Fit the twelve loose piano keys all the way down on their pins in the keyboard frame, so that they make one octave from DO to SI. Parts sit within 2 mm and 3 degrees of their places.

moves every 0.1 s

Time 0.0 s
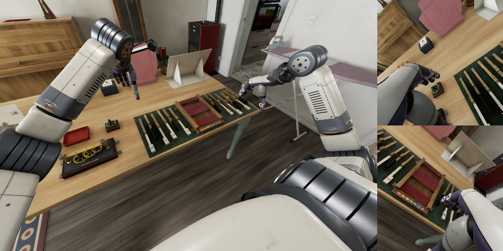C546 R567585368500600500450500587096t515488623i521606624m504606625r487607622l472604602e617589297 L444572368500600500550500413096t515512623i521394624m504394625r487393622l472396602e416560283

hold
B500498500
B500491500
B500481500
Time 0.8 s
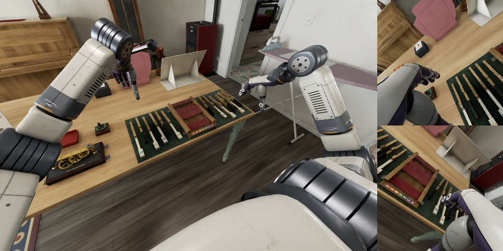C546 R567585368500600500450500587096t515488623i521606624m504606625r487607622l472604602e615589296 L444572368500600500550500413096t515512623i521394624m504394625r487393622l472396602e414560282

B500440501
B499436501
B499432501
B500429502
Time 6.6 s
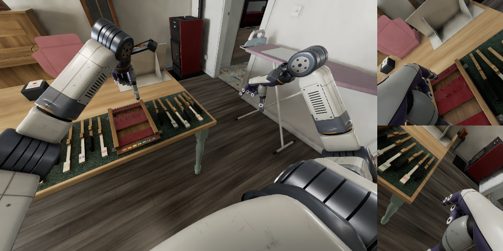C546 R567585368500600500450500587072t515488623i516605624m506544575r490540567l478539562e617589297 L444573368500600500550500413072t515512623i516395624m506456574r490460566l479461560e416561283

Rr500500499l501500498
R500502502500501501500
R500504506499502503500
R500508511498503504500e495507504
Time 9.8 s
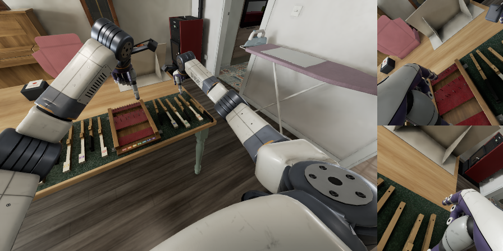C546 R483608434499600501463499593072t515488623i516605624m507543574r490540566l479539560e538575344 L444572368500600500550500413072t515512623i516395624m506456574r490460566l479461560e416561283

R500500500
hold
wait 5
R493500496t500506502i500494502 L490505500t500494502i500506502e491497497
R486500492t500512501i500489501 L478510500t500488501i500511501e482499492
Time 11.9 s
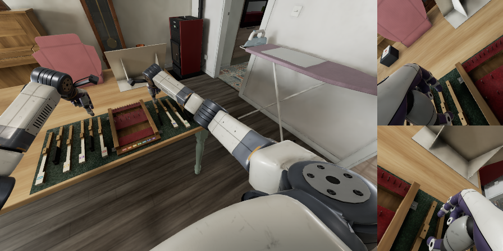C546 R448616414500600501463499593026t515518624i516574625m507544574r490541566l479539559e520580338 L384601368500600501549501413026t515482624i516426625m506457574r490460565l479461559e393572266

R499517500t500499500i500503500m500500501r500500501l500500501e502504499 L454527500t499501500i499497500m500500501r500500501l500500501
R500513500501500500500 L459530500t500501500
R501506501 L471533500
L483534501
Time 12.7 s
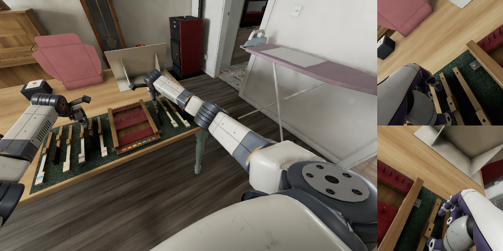C546 R447621414500600502463498593028t515517624i516576625m507543575r490540566l478539560e520582338 L368620368499600501549501413027t515482624i515424625m506457575r490460566l478461560e394578265

L500500500
hold
L500500500500501500500
hold
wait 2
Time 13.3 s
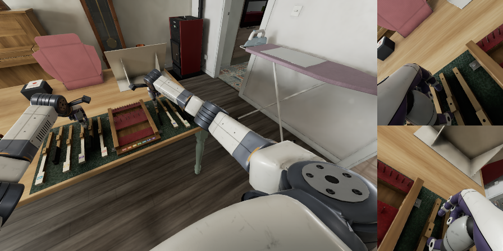C546 R447621414500600502463498593028t515517624i516576625m507543575r490540566l478539560e520582338 L368620368499600501548501412027t515482624i515424625m506457575r490460566l478461560e394578265

R501503500
R501507500499500501500
R501511500
R500513500
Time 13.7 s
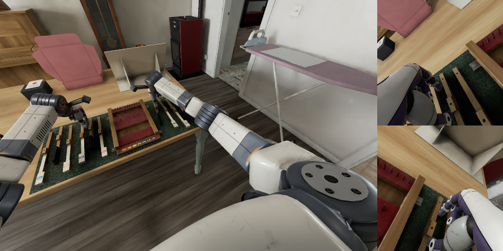C546 R448624414499600501463499593028t515517624i516576625m507543575r490540566l478539560e521583337 L368620368499600501548501412027t515482624i515424625m506457575r490460566l478461560e394578265

R500513500
R500511500
R500509500501500500500
R500507500
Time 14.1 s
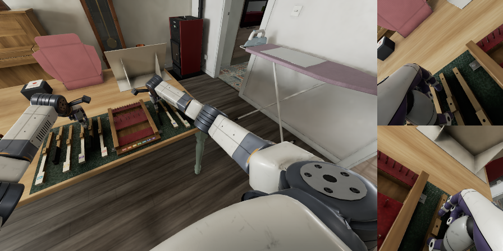C546 R448628414499600502463498593028t515517624i516576625m507543575r490540566l478539560e520584337 L368620368499600501548501412027t515482624i515424625m506457575r490460566l478461560e394578265

hold
hold
hold
Rt499506500i499495500
Rt500512500i500489500
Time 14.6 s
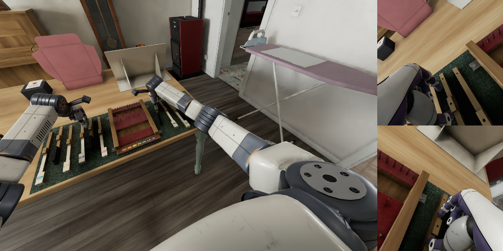C546 R448628414499600502463498593025t515518624i515574625m507543575r490540566l478539560e520585337 L368620368499600501548501412027t515482624i515424625m506457575r490460566l478461560e394578265

Ri500489500
Rt500502500i500498500
Rt500503499i500497499m500500498r500500499l500500499
Rt501507498i501493498m500500497r500500497l501500497
R501501500t501508498i501492498m500500497
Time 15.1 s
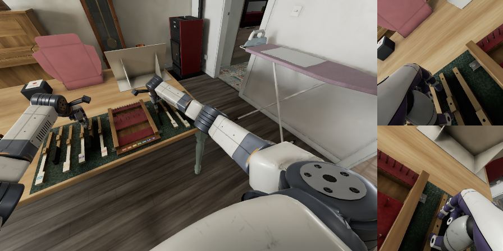C546 R448628414499600502463498593016t515525624i515568625m507543572r490540564l479539558e520585337 L368620368499600501548501412027t515482624i515424625m506457575r490460566l478461560e394578265

R500490501t501509498i501491498m500500497r500500497 L500503500
R499476500m500500497r500500497l501500497 L500505500
R495460497501499500500m500500497 L500506499
R489454492500497500500m500500497r500500497 L500505499
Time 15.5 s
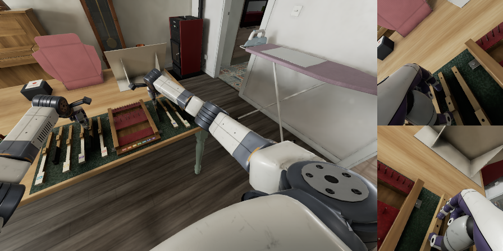C546 R447620414499600502463498593016t515525624i515568625m507544569r490540561l479539555e521582338 L368622368499600501548501412027t515482624i515424625m506457575r490460566l478461560e394579265

R475462484500495500500m500500497r500500497l500500498 L500505500
R462477475499493499500 L500504500
R459493472499493499500m500500497r500501497l500500498
R463500476500494500500
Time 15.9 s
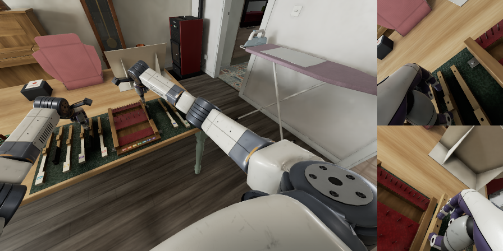C546 R433609404500600501454499589016t515525624i515568625m507544565r490540558l479539553e513577336 L368623368500600501548501412027t515482624i515424625m506457575r490460566l478461560e394579265

R475507483500496500500 L500500500
R486510491t500508498m500501498r499501499l500501499
R494508496
hold
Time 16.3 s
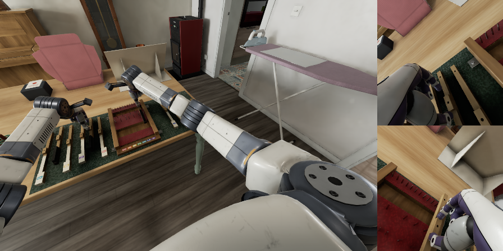C546 R427612400500600501452499588016t515525624i515568625m507545563r490541557l478540552e508578334 L368624368499600501548501412027t515482624i515424625m506457575r490460566l478461560e394579265

Rm500501499r500502499l500501499
hold
hold
Rl501500502
hold
hold
Rl501500502
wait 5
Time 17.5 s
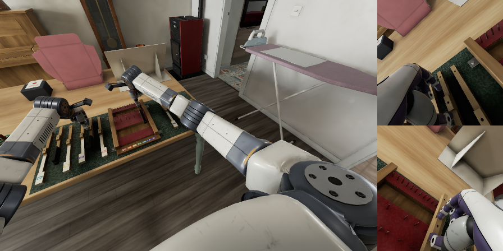C546 R427612400500600502452499588017t515525624i515568625m507545562r490543556l479541554e508578334 L368623368499600501548501412027t515482624i515424625m506457575r490460566l478461560e394579265

R500502500 L500504500
R500504500499500499500 L500508500
R500507500 L500511500
R499508500 L500510500
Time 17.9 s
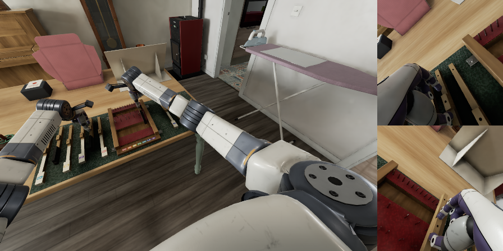C546 R427614400501600501452500588017t515525624i515568625m507545562r490543556l479541554e508578333 L368627368500600501548501412027t515482624i515424625m506457575r490460566l478461560e395580265

R500510500 L500509500
R500511500 L501507500501500501500
R500511500
R500511500
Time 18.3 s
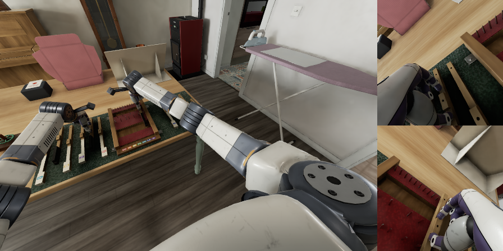C546 R427618400501600501452500588017t515525624i515568625m507545562r490543556l479541554e507579333 L368628368499600502548502412027t515482624i515424625m506457575r490460566l478461560e395582265

R500509500 L499503500
R500506500501500501500
R500503501
R500501501500500500500 Lt500501500
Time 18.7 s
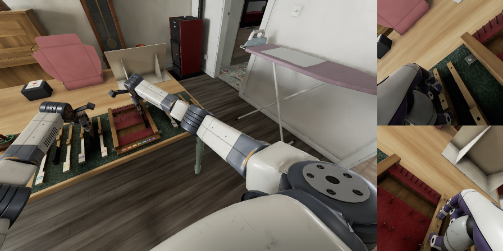C546 R427620400500600502452498588017t515525624i515567625m507545562r490543556l479541554e508581333 L368628368499600502548502412027t515482624i515424625m506457575r490460566l478461560e395582265

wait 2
Lt500501501
hold
Rt500504499i500496499l500500501 Lt500489500i500511500
Rt499500500i500499500l500500501 Lt500488500
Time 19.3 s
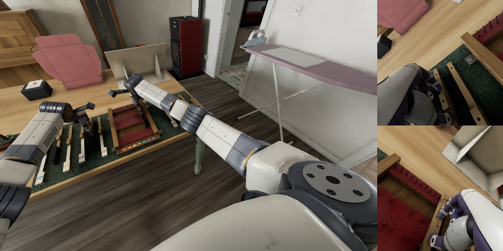C546 R427620400500600501452499588017t515525624i515567625m507545562r490543556l479541554e508581333 L368628368499600502548502412026t515482625i515425625m506457575r490460566l478461560e395582265

Rt500498500i500502500l501500500 Li500511500
Rt500496500i500504500l500500499 Lt501496499i501502499m500500499
Rt500494500i500506500m500499503r500499502l500499501 Lt501493498i501506498m500500497r500499498l501500498
Rt500493500i500506500m500499506r500498505 Lt501490497i501508497r500500497
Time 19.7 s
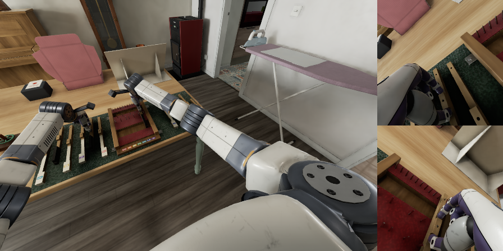C546 R427620400500600501452499588022t515522624i515572625m507545563r490543556l478541554e508581333 L368628368499600502548502412017t515476625i515432625m506456574r490460566l479461559e395582265

Rt500493501r500499504l500500503 Lm500500497l501500497
Rt500495501m500500506r500497504l500500503 Lt501490498i501508499m500500497r500500497
R501496501t500496501m500500506r500498504l500500502 L500498500m500500497r500500497l501500497
R503485501 L500491500m500500497r500500497
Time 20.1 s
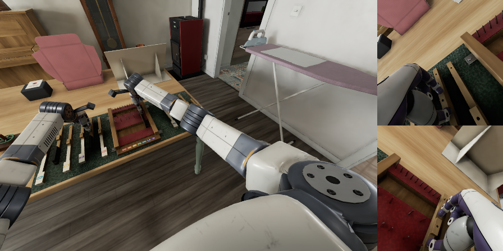C546 R427620400500600501452499588029t515516624i515575625m507544570r490540561l478540557e508581333 L368628368499600502548502412016t515475624i515432625m506456570r490460562l479461557e395582265

R514479505t500501500m499499503l501500501e516495510 L499480501m500500497r500500497l500500498
R532482510t500503500i500501501r500500502 L500469500i501509497m500500497r500499497l500500498
R549491516 L505463502
R554497518l500499501 L513463506i501509498m500500497r500499498l500499498
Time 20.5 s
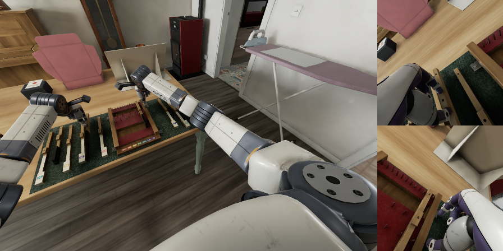C546 R439613404500600502452499588029t515516625i515577626m506543574r490539565l479540558e519581337 L368617369499600502548503413015t515475624i515432625m507456566r490459558l479461553e393578265

R554500518r500501501 L522471512e506483511
R554500517 L529481515
R554500516 L535491518m500499498r499499499l500499499
R554500517 L538497519
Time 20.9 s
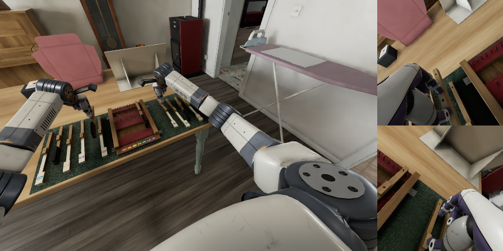C546 R460613411500600501452499588029t515517625i515577626m506543574r490540566l478539559e536585340 L379609374499600502548502412016t515475624i515432625m507456564r490459557l478459552e397573270

R554501518 L538499520
R553500518 L537500519r500499499l500499499
R552500517e537498499 L536501518
R553502517 L535501518499500499500
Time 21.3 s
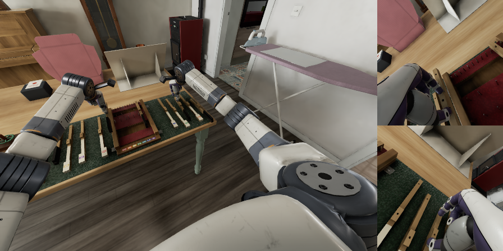C546 R482613418500600501452499588029t515517625i515577626m506543574r490540566l478539559e551586341 L394609382499600502548502412016t515475624i515432625m507455562r490458556l478458551e407571277

R548509515500500500500 L531502516
R537519511 L526503514500500500500e521489512
R522524507 L518507509e512492507
R509523503 L509508505e507496504
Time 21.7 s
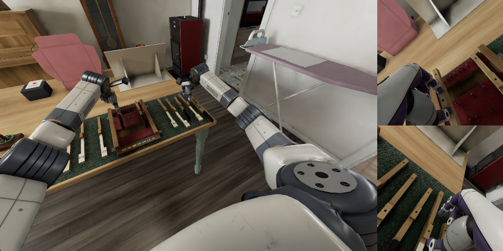C546 R497619423500600501452499587029t515517625i515577626m506543574r490540566l478539559e560588339 L405610388499600501548502412016t515475624i515432625m507455562r490458556l478458551e416567283

R502515501 L503508502e504500502
Le502500501
R500502500
hold
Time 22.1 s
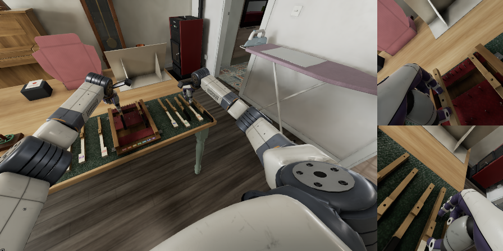C546 R498623424500600501452499588029t515517625i515577626m506543574r490540566l478539559e561589338 L406612388499600501548502412016t515475624i515432625m507455562r490458556l478458551e417567283

hold
hold
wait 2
L500500499
hold
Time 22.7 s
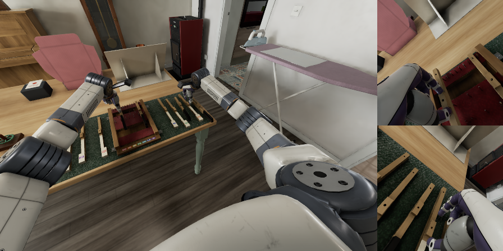C546 R498623424500600501452499588029t515517625i515577626m506543574r490540566l478539559e561589338 L406612388499600501548502412016t515475624i515432625m507455562r490458556l478458551e417567283

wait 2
Lt500492498r500499500l501500502
L500500500
hold
Lt500491498l501500502
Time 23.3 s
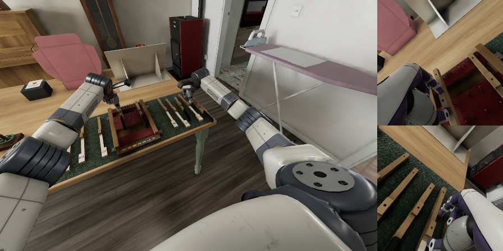C546 R498623424500600501452499588029t515517625i515577626m506543574r490540566l478539559e561589338 L406612388499600501548502412016t515475624i515432625m507455562r490457556l478458552e417567283

hold
Lt501491498
Ll501500502
hold
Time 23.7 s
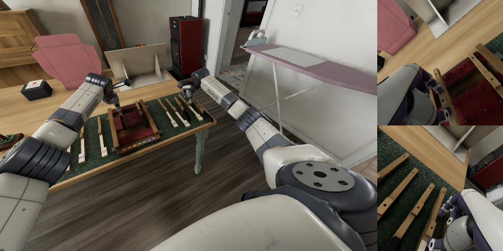C546 R498623424500600501452499588029t515517625i515577626m506543574r490540566l478539559e561589338 L406612388499600501548502412016t514475624i515432625m507455562r490457556l479458554e417567283

hold
R500504500 L500502500
R499508499500500501500 L501504500
R499510499 L501507500501499500500e497500500
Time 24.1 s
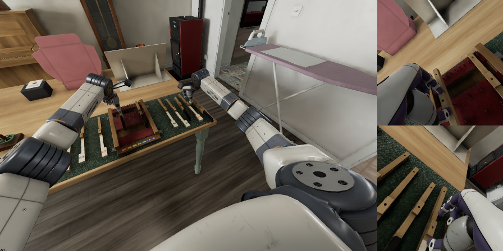C546 R498624424500600501452499588029t515517625i515577626m506543574r490540566l478539559e561590338 L406613388499600501548502412016t515475624i515432625m507455562r490457556l479458555e417568283

R500510500 L500508501e498499499
R500509500501500500500 L499509500500500500500
R500507500 L500511500
R500504500 L500512500e501502499
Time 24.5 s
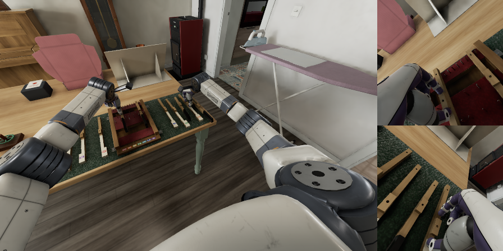C546 R498628424499600502452498587029t515516625i515577626m506543574r490540566l478539559e561591337 L406617388499600502549502413016t515475624i515433625m507455562r490457556l479458555e417568283

Rt500501500 L500511500501500500500e497501500
L500508500e496500498
L500506500
Rt500501499
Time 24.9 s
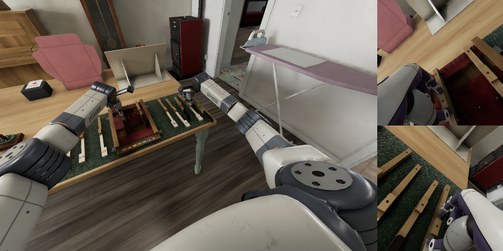C546 R498628424499600502452498588029t515516625i515577626m506543574r490540566l478539559e561591338 L406620388499600503549503413016t515475624i515433625m507455562r490457556l479458555e416568283

hold
Rt500502499
hold
Rt500502500
L500501501
Rt500506501i500493500 Lt501493499i501506499l500501501
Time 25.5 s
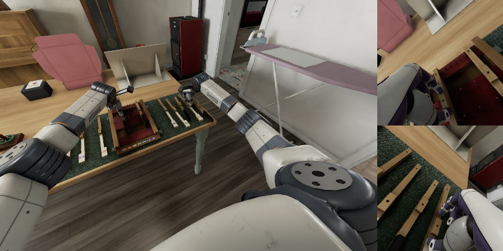C546 R498628424499600502452498587028t515517624i515577626m506543574r490540566l478539559e561591338 L406620388499600502549502413016t515475624i515433625m507455562r490457556l479458555e416568283

Rt500511501i500487500 Lt500498500i500502500l500501500
Rt500511500 Lt500501500i500499500l500499500
Rt500511500 Lt500503500i500497500l500499500
Rt500502499i500498499 Lt500505500i500495500
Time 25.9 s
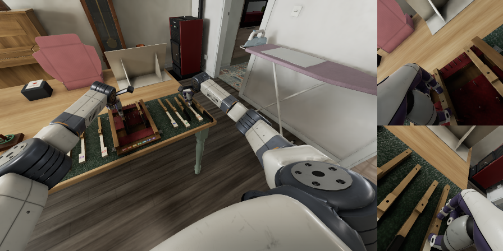C546 R498628424499600502452498587016t515524625i515568626m506543574r490540566l478539559e561591338 L406620388499600502549503413019t515477624i515430625m507455562r490457556l478458555e416568283

Rt500505499i501491498 Lt500508500i500492500m500501505r500502503l501502502
Rt501509498i502487497m500500498r500500497l501500498 Lt500508500i500494500m500501506r500501503l501502503
Rt501511497i502486496m501500497 Lt500507500i500497500m500500506r500502506l500501502
Rr500500497l501501497 Lt500505500m500500506r500501503l500500502
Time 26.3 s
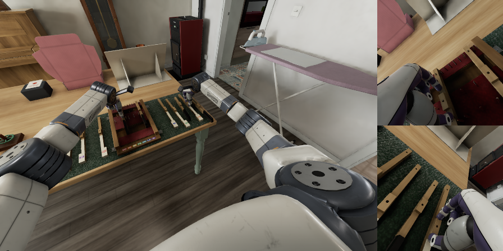C546 R498628424499600502452498588016t515524624i515566626m506543572r490540563l479539557e561591337 L406620388499600502549502413029t515484624i515424625m507456569r490459561l478460558e417568283

Ri501487497m500500497r500500497 Lm500500506l500501501
R500500500i501488497m500500497r500500497l501500498 L500500500r500500502
R500491500m500500497r500500497l500500498 L500493500
R499478499 L498486499t501500500r500500502l501500501
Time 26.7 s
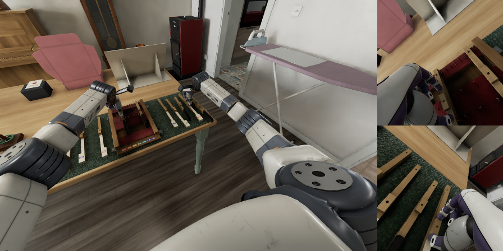C546 R498626423499600502452498588016t515524624i515566626m507543568r490540560l479540555e561591337 L406619388499600502549502413031t515486624i515424625m507456574r490459563l478461559e416568282

R496462498m500500497r500501497l500500498 L490481492t500497500r500500502l501500501e479491491
R491454495 L479483483r500500502e466493484
R476461488m500500497r500501498l500501498 L470489476
R462475482 L467496474r500501501
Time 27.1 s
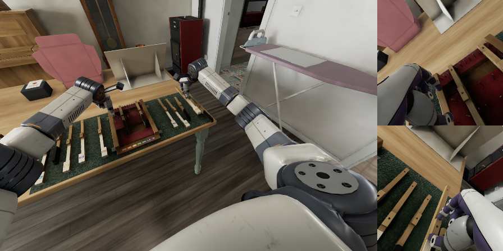C546 R491610420499600502452497587016t515524624i515566626m507543565r490541558l479541552e560586340 L397613381499600503549503413029t515484624i515424625m507456574r490459565l479461560e405566277

R453489478m500501498r499501498l500501498 L466500473t500499500
R452496477 L466501474
R451500475 L467500473
R451500476m500501499r500502499l500501500e471500500 L467500473e473499474
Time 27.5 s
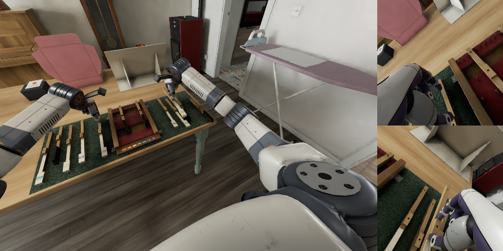C546 R472609410499600502452498588016t515524624i515566626m507544563r490542556l478541551e549587341 L384613370499600503549503413028t515483624i515424625m507456574r490460566l479461560e391568266

R450500476e469498500 L466500472499500500500
R449500476 L466500473
R450500475 L466500473
R451501476 L467500473
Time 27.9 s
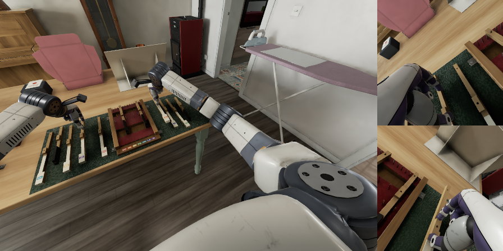C546 R452609400499600502452498588017t515524624i515566626m507545563r490543556l478542551e535586340 L370613359499600502549502413028t515483624i515424625m507456574r490460566l479461560e382568255

R451500476 L467500473
R450500475 L467502473
R451500476 L469507475
R451500476 L473512479499499500500
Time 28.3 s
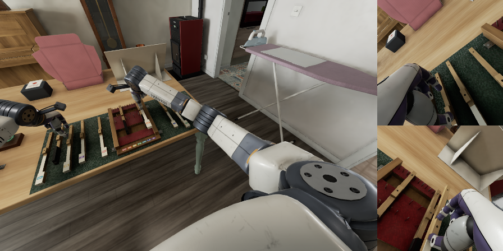C546 R434609391499600502452498588017t515524624i515566626m507545563r490543556l478542551e519585336 L359614349499600502549502413028t515483624i515424625m507456574r490460566l479461560e375569244

R451500476500500500500 L482518486e495504488
R452501476 L490521492
R456502479e464483486 L496520496
R463504482500500500500e471480489 L499514499
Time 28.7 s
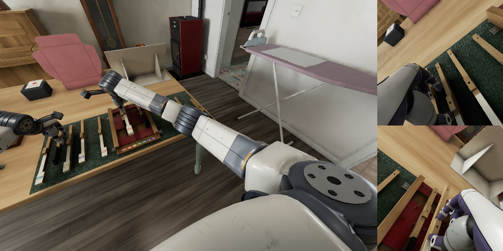C546 R413610381500600502452498588017t515524624i515566626m507545563r490543556l478542551e503580330 L353622345499600501550501413028t515483624i515424625m507456574r490460566l479461560e374571241

R476506488e482484494 L500507501
R487509493e491490498
R496507498
L501500500
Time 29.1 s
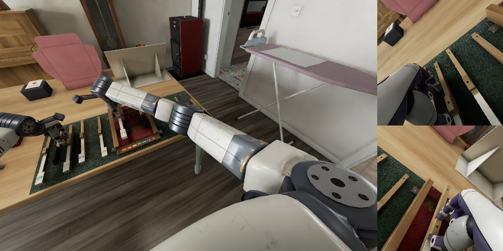C546 R408612378500600502452498588017t515524624i515566626m507545563r490543556l478542551e498575328 L353624345499600501550501413028t515483624i515424625m507456574r490460566l479461560e375572241

hold
R500500500
hold
Rt500511498l501500502
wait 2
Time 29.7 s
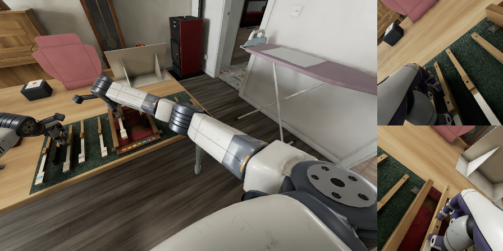C546 R408612378499600502452498588017t515524624i515566626m507545563r490543556l478542552e498575328 L353624345499600501550501413028t515483624i515424625m507456574r490460566l479461560e375572241

Rl501500502
hold
hold
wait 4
R499502500499501500500 L500503500500501499500
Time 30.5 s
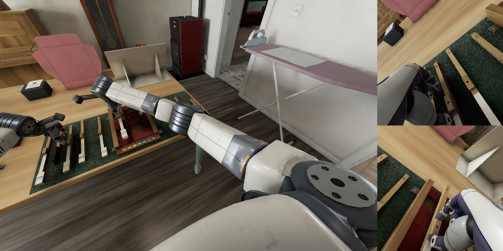C546 R408612378499600502452498588017t515524624i515566626m507545563r490543556l479542554e498575328 L353624345499600501550501413028t515483624i515424625m507456574r490460566l479461560e375572241

R499503501e499496500 L500507500
R499505500e500497501 L500510500
R500507501e502497502 L500511500
R500510500e501500501 L500509500
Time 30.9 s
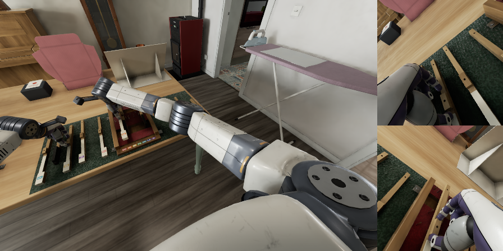C546 R408615378499600501452499588017t515524624i515566626m507545563r490543556l479542554e498574328 L353628345500600501549501413028t515483624i515424625m507456574r490460566l479461560e375574241

R500510501e501499501 L500507500501500501500
R500511500e502501500
R500510500e502501500
R500510500e502501500
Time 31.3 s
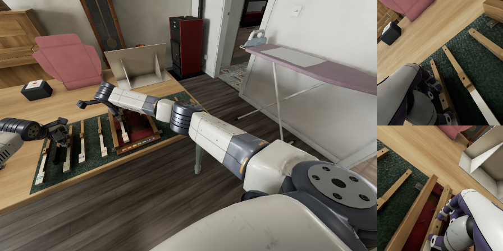C546 R407619378499600501452499588017t515524624i515566626m507545563r490543556l479542554e498574329 L353628345499600502549502413028t515483624i515424625m507456574r490460566l479461560e375575241

R500507500500500501500e502501502
Re502498503
hold
Lt500500501
